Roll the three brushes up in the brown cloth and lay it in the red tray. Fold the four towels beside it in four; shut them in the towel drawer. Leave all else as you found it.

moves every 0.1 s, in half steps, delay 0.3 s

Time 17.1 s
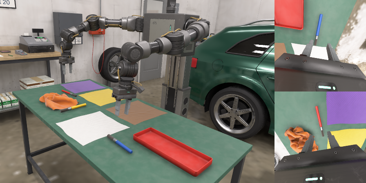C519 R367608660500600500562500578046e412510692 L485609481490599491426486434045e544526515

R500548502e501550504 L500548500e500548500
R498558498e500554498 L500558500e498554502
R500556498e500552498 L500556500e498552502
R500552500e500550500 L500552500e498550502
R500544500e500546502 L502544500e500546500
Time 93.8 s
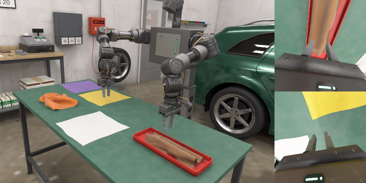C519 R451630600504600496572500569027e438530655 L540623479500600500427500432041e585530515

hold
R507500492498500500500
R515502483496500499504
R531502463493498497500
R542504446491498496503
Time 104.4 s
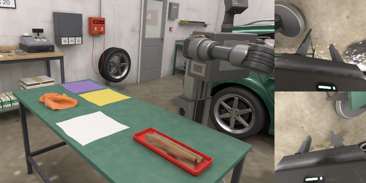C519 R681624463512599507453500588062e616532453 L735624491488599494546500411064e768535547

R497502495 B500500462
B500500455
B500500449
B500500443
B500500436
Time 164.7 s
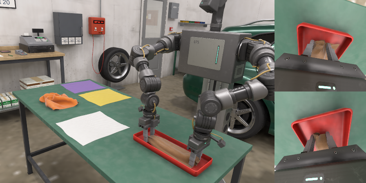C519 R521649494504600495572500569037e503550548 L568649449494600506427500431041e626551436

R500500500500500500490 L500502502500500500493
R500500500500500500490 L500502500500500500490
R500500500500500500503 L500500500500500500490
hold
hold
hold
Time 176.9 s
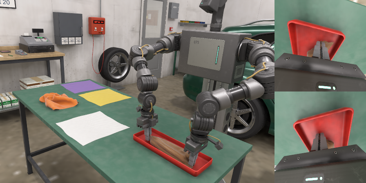C519 R520648493510599495573497568003e502550549 L564648446495599510428504431004e622550437

L502498500
hold
R500498502500500500527 L500498500500500500523
R501496504498500502500 L502496500498500500500
R499492504498500502509 L504492499497500503509
R498488502 L504488499
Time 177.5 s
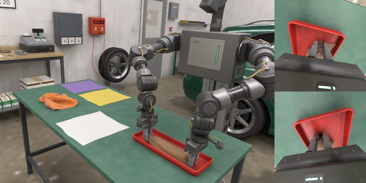C519 R520648493510599495573497568025e501550550 L565648446495599510428504431025e622550437

R498484502498500500504 L502484500498500502504
R500478502496500501500 L502478500501500504500
R499468504496500499504 L504468499501500504505
R501454506493500497500 L504454501503500505500
R505442505491500498500e472460522 L505444505502500508500
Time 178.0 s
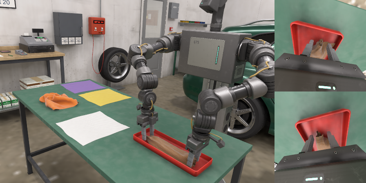C519 R519645494509599493573498568045e500548551 L565645445494599508428501431045e624549436

R510438506490498500500 L506438509503500512500
R511440506488498501500 L507438513501502512500
R511448506488500501500 L507448513501502512500
R511458506489500498500 L503458512500500510500
R507472505 L502474510
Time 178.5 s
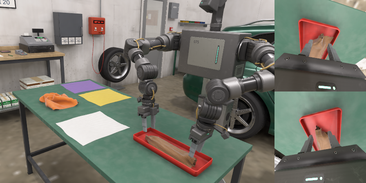C519 R520633495509599487572503569049e494541555 L566633446487599510428497431050e631543434

R505484503498500498500 L501484506501500504500
L499492504
R502498500
hold
L500500500
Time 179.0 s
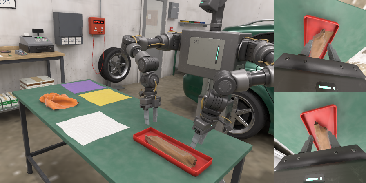C519 R522625496510598480573507569049e490536560 L567625449481598510428493431050e638539432

hold
R502502498 L500502500500500498497
R502504491502500498500 L498506498
R503512477503500493492 L491514496502500498500
R502520463504500489500 L486522491502500498495e478506505
R504528450507500486485 L479534486501500496486e463510508
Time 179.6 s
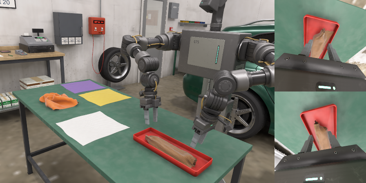C519 R523625495510598481573506569049e490536560 L567625449481598510428493431050e638539432

R506532443509500484500 L472544484503500493500
R508532441509500484493 L470546484502500491495
R506530443507500484500 L474540485503500493500
R504524454505500487500 L481530490501500496500
R503516469504502491500 L487520495
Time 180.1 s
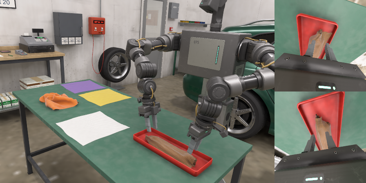C519 R524632484522597487572493569027e500542550 L562634445485598512427498431028e628542434

R502508483501502496500 L493510497500500498500
hold
R498500498 L500500500500500500497
hold
R500500500500500500500 L500500500
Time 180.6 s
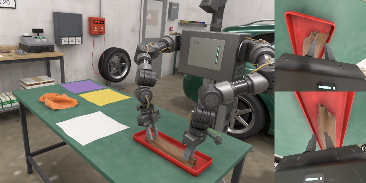C519 R525636476528595489572486568027e510546542 L559639444488598513427500431028e623545436

hold
hold
hold
hold
hold
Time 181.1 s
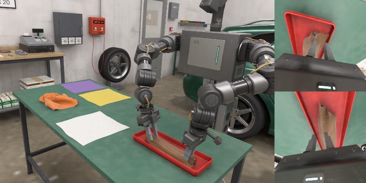C519 R525636476528595489572486568027e510546542 L559639444488598513427500431025e623545436

L502502500
L502506498498500498497
L503516493
L502522491497500497496
L504530491495500495500
L503532493495500495500
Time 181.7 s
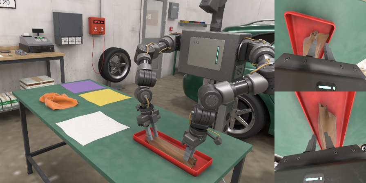C519 R525636476528595489572486568027e510546542 L559639443488599512427500431022e622546436

L503534497495500495500
L502528498493500495500
L500520500493500495500
L498512500
hold
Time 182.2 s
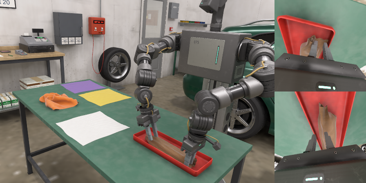C519 R525636476528595489572486568027e510546542 L559647442492599509427500431019e619550439

L500506500
hold
L502506500500500500490
L502506502500500500490
L502506502500500500490
L502506500500500500504
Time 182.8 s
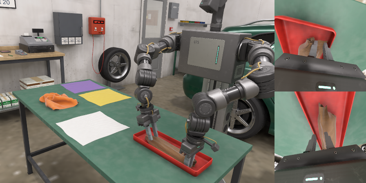C519 R525635476528595489572486568027e510546542 L559649442494600506427500431019e617550439

L500506500
hold
hold
hold
L502506502500500500494
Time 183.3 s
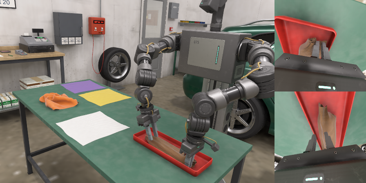C519 R525636476528595489572486568027e510546542 L559649442494600506427500431012e617550439

L502506502500500500494
L502506502500500500494
L502506502500500500495
hold
hold
hold
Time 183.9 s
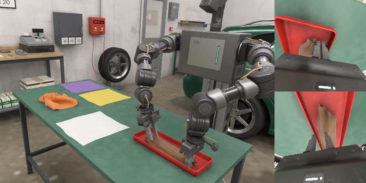C519 R525635476528595489572486568027e510546542 L559649442494600506427500431002e617550439

hold
L502502500
R500498500 L502496500502500502500
R500498502498500500500 L502486500503500503500
R501494504498500502500 L502474502503500503500
R502494508497500503500 L503464503505500505500
R504492509497500505503 L503460505506500507500
R503492512495500505500 L508460507504500507500
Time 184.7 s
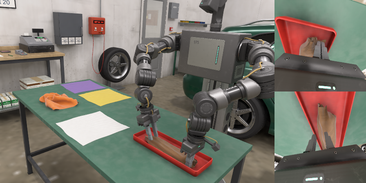C519 R525635477528595489572487568027e509546542 L560647442493599507427500431001e618550439

R504490509495500505504 L511462512502500510500e539478483
R502490510495500505500 L516466515500500510500e541478483
R504490509495500505500 L518468517501500512500
R504490511495500505500 L521472520500500510500
R504490511495500503503e481488514 L521472520500500510500
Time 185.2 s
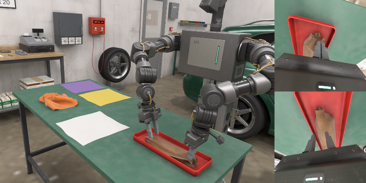C519 R525633479524596485573493568031e503544547 L562637444486599510427496431001e628544434

R504490511497500503500 L522476524500500510500
R502492510497500503500 L524480524498500511500
R504494507497500503500 L524484524498502509500
R501494506497500503500 L521486520497502507500
R501496504498500502500 L513490514499500504500
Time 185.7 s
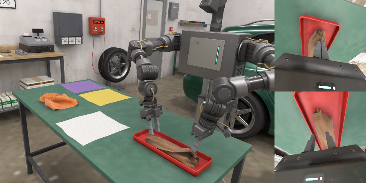C519 R526631481521596482573498569034e499542550 L567631449477597509428490431001e639542432

R501498504 L510496508
L505500505500500502500
hold
hold
hold
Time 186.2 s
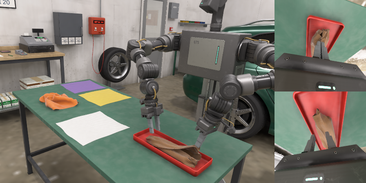C519 R527630482519596480573500569034e498542552 L570629452474596508428486432001e644542431

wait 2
R498504498500500502500
R495510497503500503497
R493520495505500505500
R491528496508500509500
R491536496510500510496
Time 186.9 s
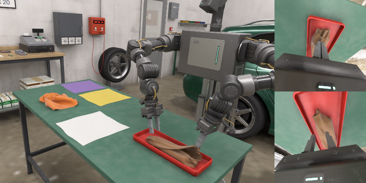C519 R526631482519596480573500569034e498542552 L571629453473596508428486432001e644542431

R495540497511500512500
R498542498510500510500
R500538500508500509500
R498528500505500505500
R500518500503500503494
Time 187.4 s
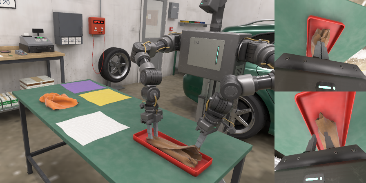C519 R525638481512599488573500569027e505545546 L571629452473596508428486432001e644542431

R498510498
R497506497500500500493
R495508495
R495508495500500500492 L498500498
R495510497500500500492
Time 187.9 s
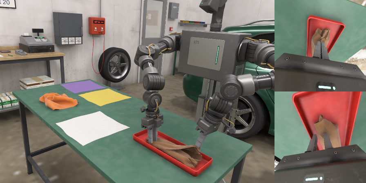C519 R525643481508599491573500569015e510548542 L571629453473596508428486432001e644542431

R495512497
hold
hold
hold
hold
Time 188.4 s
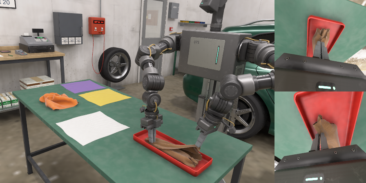C519 R524643480509599492573499569005e512548541 L571629453473596508428486432001e644542431

hold
R498510500
R500506500
R500500500498500500500
R500494500
R501488504495500497500
R503482505493500495500
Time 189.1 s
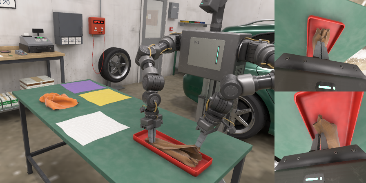C519 R524643480509599492573499569005e511548541 L571629453473596508428486432001e644542431

R504480507493500495500
R506480509493500495500
R506482509491500496500
R506484509491500496500
R506484509491500496500
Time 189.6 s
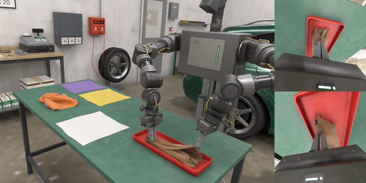C519 R524640481511599488573500569005e507547544 L570629452473596508428486432001e644542431

R508486509493500497500
R506490507496500499500
R505494503498500498500
hold
R500498502
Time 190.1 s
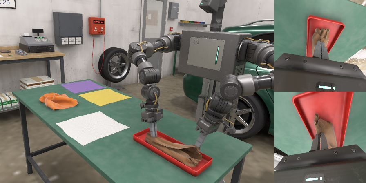C519 R526636483514597481573503569005e499545551 L570629453473596508428486432001e644542431

R500500502
hold
hold
R502498502 L502500502
R505494503498500500500 L503498503
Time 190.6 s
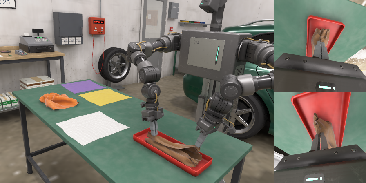C519 R526636484514597480573503568005e498545552 L570629452473596508428486432001e644542431

R508488509497500503500 L505498505498500500500
R513484514497500505500e490484510 L508496507497500503500
R518480519497500505500e490480508 L511496512497500503500
R523478522495500505500 L516496515497500505500
R525482523493500506500 L518496517497500505500
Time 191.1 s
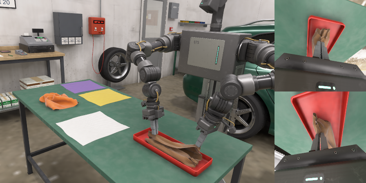C519 R527634485513597479573505568005e498545552 L571629453473596508428485432001e645542431

R526484525493500506500 L518496517495500505500
R526488525493500508500 L518498517495500505500
R526488525493500508500 L518498519495500505500
R528490525493498508500 L518500519495500505500
R530494526493498508500 L518502519495500505500
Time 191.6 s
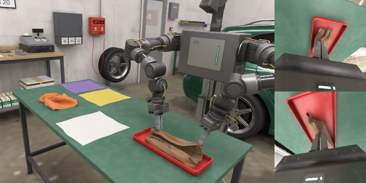C519 R534630491508596474572513568005e494541555 L575628457469595504429480433001e650542430

R528498527491500508500 L516506517495500505500
R528502527491500508500 L516506515
R524504524493500508500 L513504512497500503500
R520506518493500508500 L510504508497500503500
R513506514 L508504507
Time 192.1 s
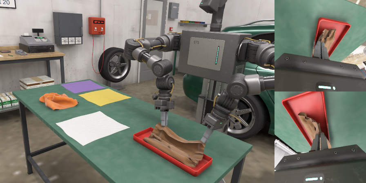C519 R540628496502595468571521567005e494541555 L579628461466594501430475433001e653544430

R510506508497500505500
hold
hold
hold
L500500502
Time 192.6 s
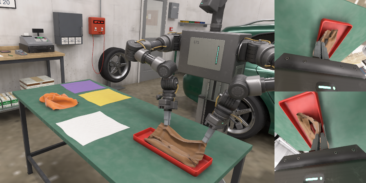C519 R544629500497593464570527566005e496543554 L581629462464593499430473434001e655545431

R500500502
R503502503 L503502503498500502500
R506504507498500500500 L505504505
R511508512497500503500e505502495 L510510508497500503500
R514514517497500503500 L513514514497500503500
R519520522495500505500 L518520519495500503500
R522524524495500505500 L523526520493500504500
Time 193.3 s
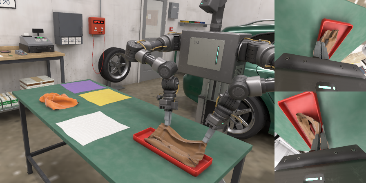C519 R545630501496593463570529566005e496543553 L582630463463593498431471434001e656546431

R522528526495500507500 L523530520491500506500
R520530524495500507500 L523532520491498506500
R519532522494500510500 L522534518491498506500
R519534521494500510500 L520534518491498506500e518532508
R517534521496502509500 L518536519493500506500e525536511
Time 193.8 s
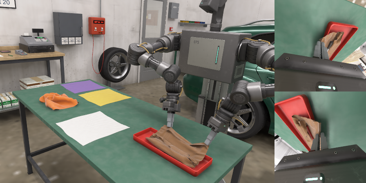C519 R549636506492591460568535565005e500548550 L587636468460591493432465436001e659553432

R515532521495502507500 L516532517493500506500e529538512
R512530520495500505500 L513528514495500505500e532536514
R511524514 L510522510495500505500e529528512
R506516511497500503500 L508516507
R503508505 L505510503498500502500
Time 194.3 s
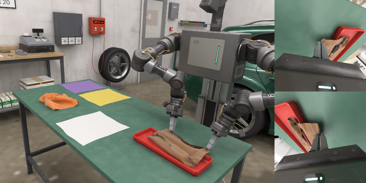C519 R553644511486589456566542563005e506555547 L591644471456589487434459437001e663560434

R503504503
hold
hold
L500498502
hold
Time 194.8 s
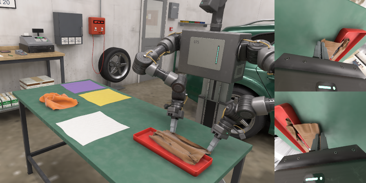C519 R554647513485587454565544562005e508559547 L592647472455588486435456438001e668564436

hold
R500500500500500500515 L500500500500500500517
hold
R500500502 L500500502
hold
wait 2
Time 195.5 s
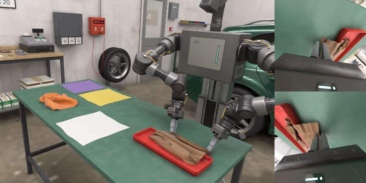C519 R554647513485588454565544562016e508559547 L592647472455588486435456438017e668564436

L500500502
R505500505502500500500 L505500505
R511500512503500497500 L510500510503500497500
R521498520507500492500 L520500518507500492500
R524494524510500490500e497490497 L524494524512500487503
R514474515515500484500 L514472515515500484500
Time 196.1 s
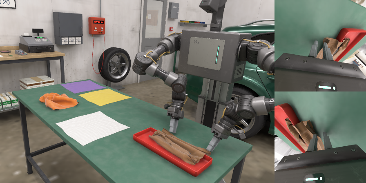C519 R555647513485588454565544562020e509559546 L593647473454588486435456438018e668564436

R498452502519500482503 L498450500517500482500
R483438489516500480500 L487440486516500480500
R474440483515500483500 L477442480517500482500
R466450475511500485500 L467448472513500485500
R458460468510500488500 L460458466512500489503
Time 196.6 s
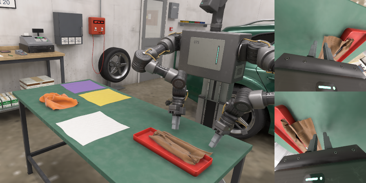C519 R558641516495593465570529566020e503551549 L596641476464593496431470434021e658553432

R453468461510500488500 L455468461510500490500
R448476460508500490500 L450476460512500491500e469468499
R448486458508500490500 L446486458510500492500e461476500
R448494458508500490500 L446492457510500492500e463482500
R448498456508500490500 L446498458510500492500
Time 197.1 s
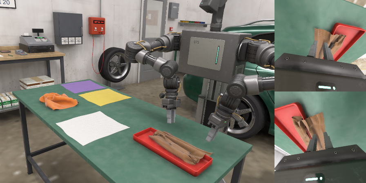C519 R550631510505596473572515568023e495544555 L588631469474596505428484432024e652544430

R448500458508500490500e497490503 L446498460511500494500
R453500463507500492500 L452498465507500494500
R463500469505500495500 L461500472505500497500
R475500479503500497500 L473500481503500497500
R485498487502500498500 L485500487
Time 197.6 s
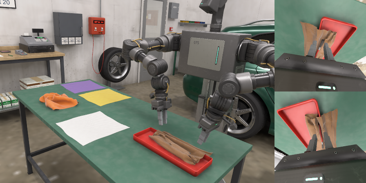C519 R537629500514597480573504569023e491542559 L575629459481597514428496431024e643540431

L492500493
L498500498500500500500
hold
hold
R500502500
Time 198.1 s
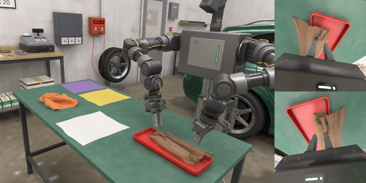C519 R531629495517597482573500569023e492541558 L569629455483597517427500431024e637540432

R500504502502500500500 L500504498500500498500
R501506504506500501503 L497508497499500496500
R503512505510500500500 L490516492501500494500
R506518507514500499504 L485522489500500492497
R506522511516498499500 L485528487500500490500
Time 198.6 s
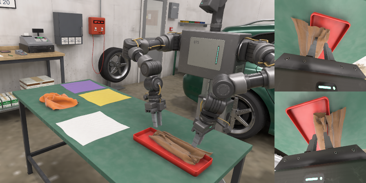C519 R531629495517597483573499569023e492541558 L569629455484597517427500431024e636540432

R506520511516498501500 L485526487500500490500
R506516507513500501500 L488520490500500492500
R503510505508500500500 L492512493499500494500
L497506497
hold
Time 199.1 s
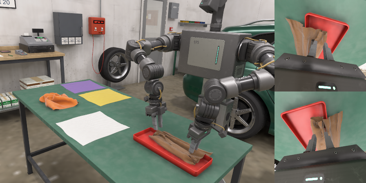C519 R532634497517598496572491569027e498543552 L565635452492598518428506431021e627542435

hold
R502500500
hold
hold
R498504502 L502504500
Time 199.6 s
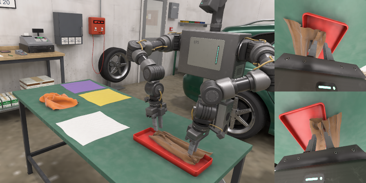C519 R532634498517598497572489568027e498543551 L565636451493598517428507431021e625543435

R499508504500500502497 L504508499498500498500
R500514508502500502500 L506516499495500497500
R502520510503500503500 L508522500495500497497
R502528510503500503500 L508530498493500497500
R501532506503500503500 L506534499493500497500
